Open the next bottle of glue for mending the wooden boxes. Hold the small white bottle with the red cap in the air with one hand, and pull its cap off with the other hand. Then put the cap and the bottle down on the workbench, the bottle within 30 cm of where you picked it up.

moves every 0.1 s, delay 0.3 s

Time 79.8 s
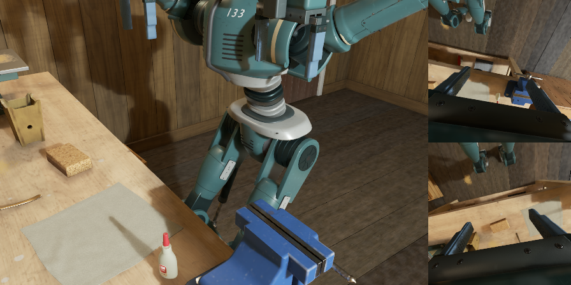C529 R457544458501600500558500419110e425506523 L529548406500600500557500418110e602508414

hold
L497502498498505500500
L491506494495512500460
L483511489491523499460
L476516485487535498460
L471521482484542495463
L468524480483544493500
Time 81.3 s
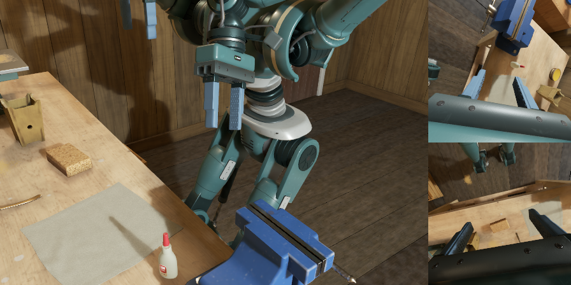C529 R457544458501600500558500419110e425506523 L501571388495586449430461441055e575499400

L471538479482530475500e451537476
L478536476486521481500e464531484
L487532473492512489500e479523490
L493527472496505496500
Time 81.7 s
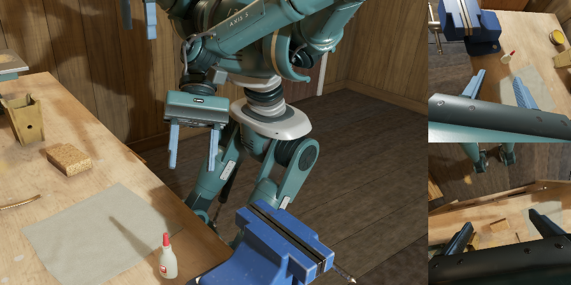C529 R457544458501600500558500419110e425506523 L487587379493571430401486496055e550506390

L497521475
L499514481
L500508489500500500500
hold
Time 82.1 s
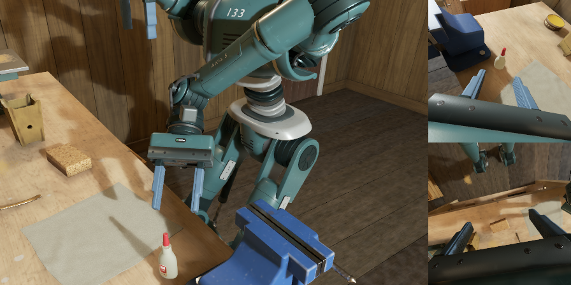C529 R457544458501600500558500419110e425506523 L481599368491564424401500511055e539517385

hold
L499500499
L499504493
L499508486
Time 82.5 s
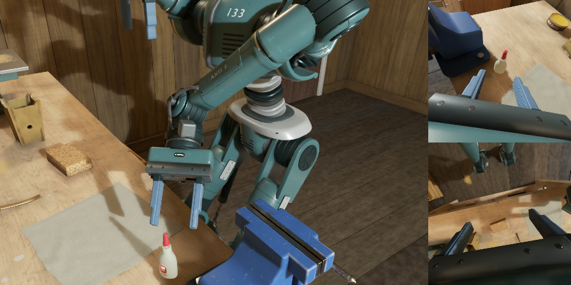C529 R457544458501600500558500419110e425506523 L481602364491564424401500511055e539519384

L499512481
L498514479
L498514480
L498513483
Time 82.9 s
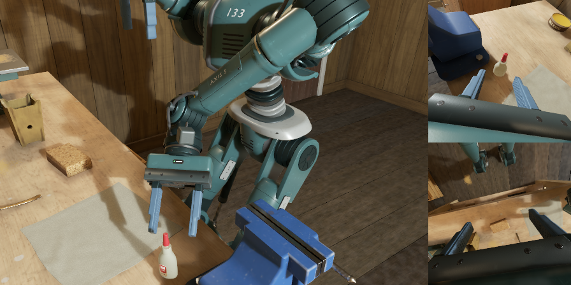C529 R457544458501600500558500419110e425506523 L480604361492564424401500511055e539520384

L498511487
L499509490
L500505494
hold
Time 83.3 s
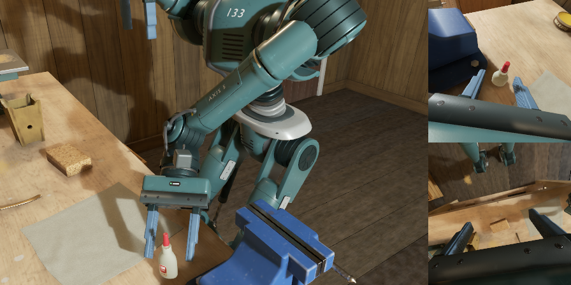C529 R457544458501600500558500419110e425506523 L479610353492564424401500511055e538524383

hold
hold
L499500500500501500460
L499500500500501500460
L500500500500500500460
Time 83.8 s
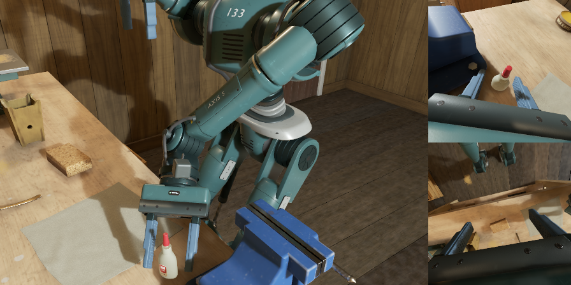C529 R457544458501600500558500419110e425506523 L479612350491564424401500511055e537525382

L500499501500500500460
hold
L500500500
R500500499500501499460 L500495500
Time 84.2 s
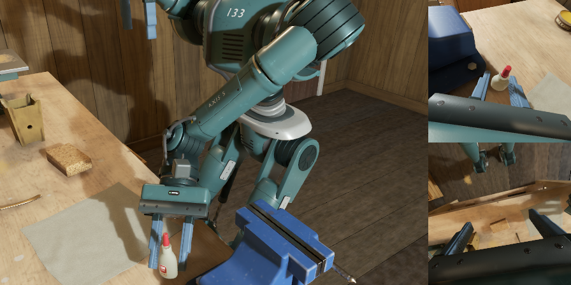C529 R457544458501600500558500419110e425506523 L479612350491564424401500512031e537525382

R499501497499503499460 L500487500
R499503494498506497460 L500474503500501500500e515488502
R498505491497510496460 L501463510500504500500
R498506488496513494460 L499459517500508500500
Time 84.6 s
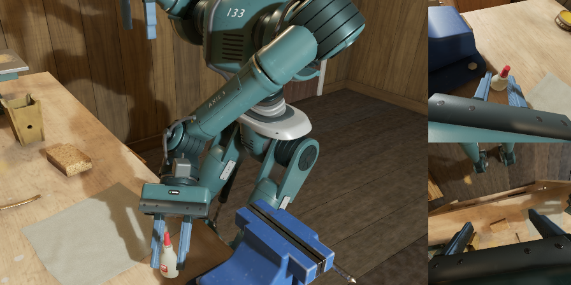C529 R457544458501600500558499419105e425506523 L479611351491564424401500512030e538525382

R498506487495514493460 L496465524500513500500
R497506486495514493460 L492475526500517500500
R497506485496515493468 L490485526500519500500
R497506484496515492500 L489492525500519500500
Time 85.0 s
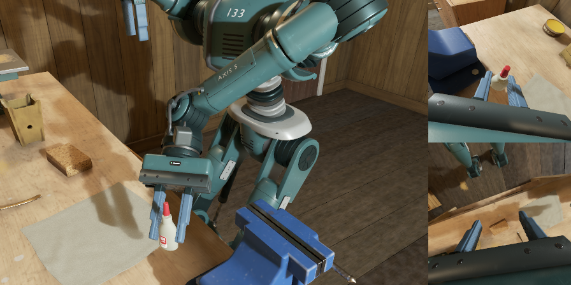C529 R456546454506600496547493412069e423508523 L479598355486564425402500518030e546518384

R497507485496515491500 L489496525500519500500e515502500
R497506486496515491500 L489498525501519500500e513504500
R497506485497514491500 L488499525501519500500e512503499
R497506485497514491500 L488499525500519500500e511503499
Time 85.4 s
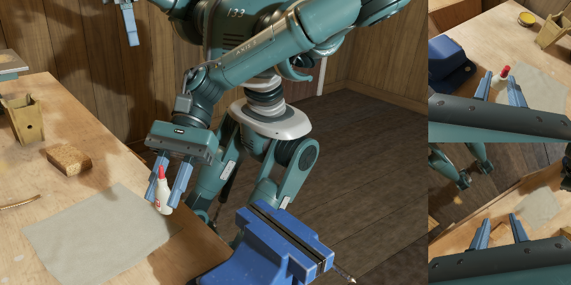C529 R455549448515598487525484405033e421511523 L476590366467564431410500543030e554514386

R497506485498514490500 L488500525500519500500e510504499
R498506486498514490500 L489500525500519500500e509502500
R498506486498514490500 L490500525501519500500
R497506486499514490500 L490500525501519500500
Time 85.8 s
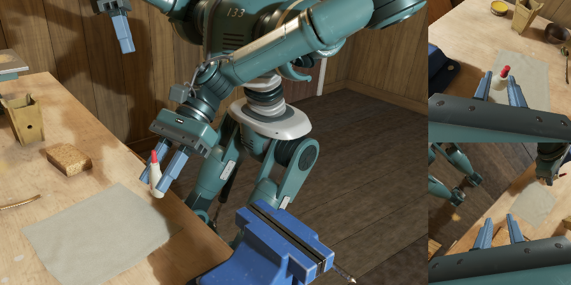C529 R453551442525595478502477403028e419515524 L471589376449564442425500566030e559516385

R496506485499513489500 L489500525500519501500
R497506485499513489500 L490500525500519501500
R497506486500513489500e498506499 L491501526501519500500
R497505486500513488500 L491500526500519500500
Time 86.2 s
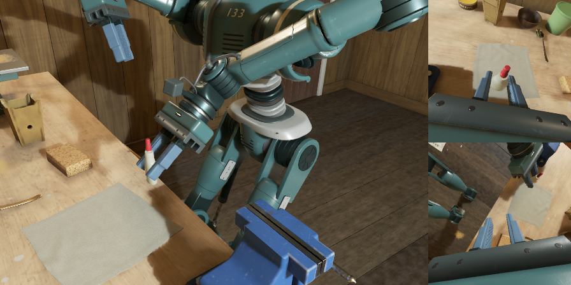C529 R453554437532590471482476405028e418519523 L467589385437565456443500582030e562516386

R497505486500513488500 L490500525500519500500
R497505485500513488500 L491500524500518500500
R497505486501512488500 L492500522500517500500
R499507485501511488500 L494500518501513500500
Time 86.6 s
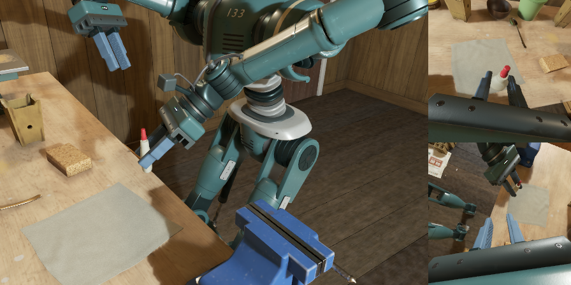C529 R451556430541583463458482411028e416522522 L462589397426564478471500596030e562515386

R500510483501511487500 L496500511501508500500
R505515481501509489500 L498500506500505500500
R512520480501506493500 L499500504500503500500
R515521483 L499500503500502500500
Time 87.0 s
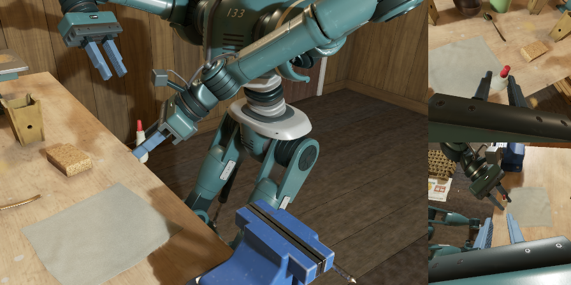C529 R450558423548576456440492420028e415527521 L459589407423564496495500600030e559513387

R512516489 L499500503500502500500
R507510494
hold
hold
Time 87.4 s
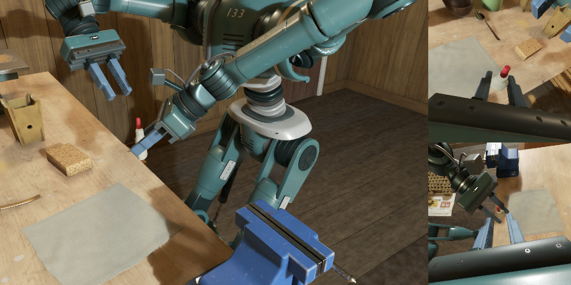C529 R454566415552571453433500426028e416533515 L458589409423564500500500600030e558512387

hold
hold
R504504499
R508510496
R511514494
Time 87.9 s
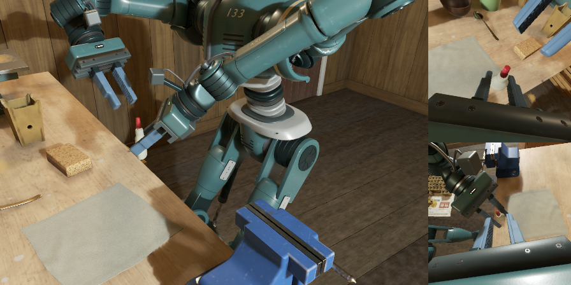C529 R456568414552571453433500426028e417534514 L458589409423564501501500600030e558512387

R512514494
R511513494
R509512494
R507510494
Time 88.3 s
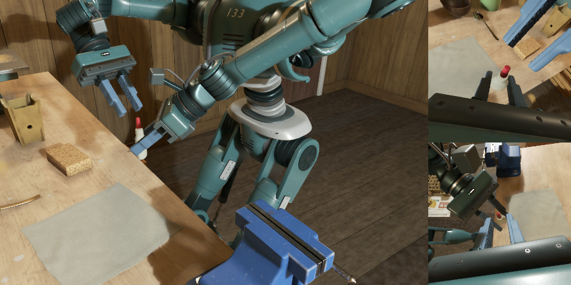C529 R459573412552571453433500426028e417535512 L458589409423564501501500600030e558512387

R506508495
hold
R501501499
hold
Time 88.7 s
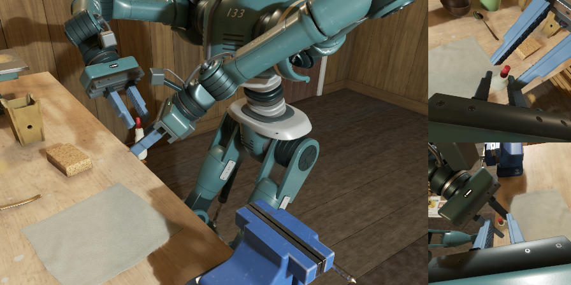C529 R463577410552571453433500426028e419537509 L458589409423564501501500600030e558512387

R500500500500500500472
hold
hold
hold
hold
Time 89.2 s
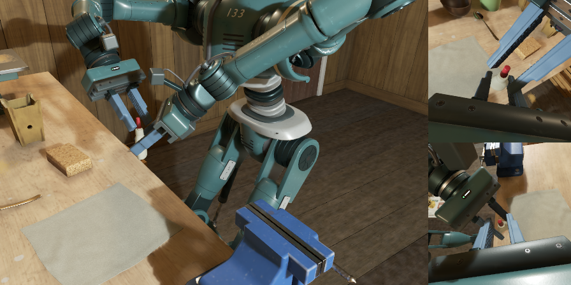C529 R463578409552571453433500426024e419538508 L458589409423564501501500600030e558512387

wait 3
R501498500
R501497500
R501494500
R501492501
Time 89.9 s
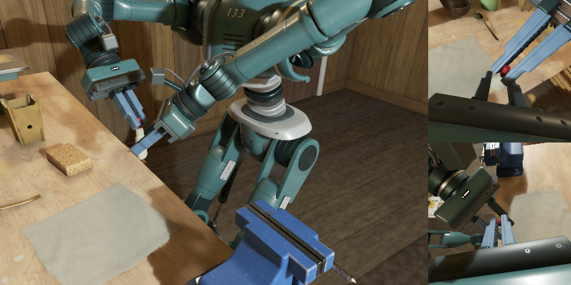C529 R463578409552571452432500426008e419538508 L458589409423564501501500600030e558512387

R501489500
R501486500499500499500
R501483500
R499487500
